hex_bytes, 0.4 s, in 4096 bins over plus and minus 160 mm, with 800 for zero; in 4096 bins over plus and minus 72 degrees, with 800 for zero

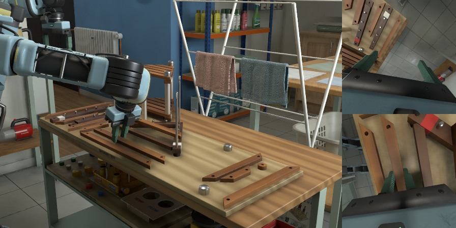R -181 480 1310, -23 94 25, 74 1 67, 25. L -470 237 1686, 0 100 1, -89 0 47, 110. Base. Camera 510, 0 29 96, 100 0 0

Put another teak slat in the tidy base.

8F07F658B800800800FFC800800800800800800000800800800
